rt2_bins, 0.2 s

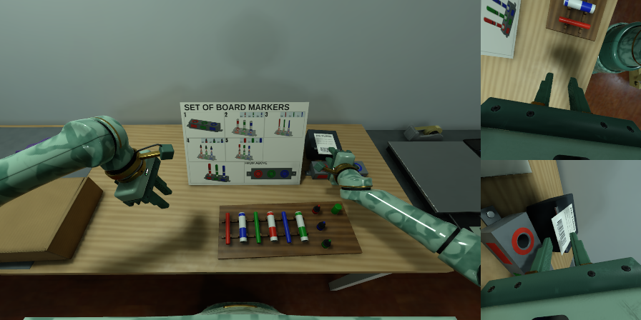R 604 -336 88, 92 -8 -38, 38 -3 93, 32. L 368 190 192, 1 -26 -97, -100 -4 0, 28. Base. Head 0 50. Camera 131 0 624, 64 0 -77, 0 -100 0

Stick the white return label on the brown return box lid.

0 139 127 127 128 129 129 181 128 128 128 128 128 128 191 128 128 128 128 128
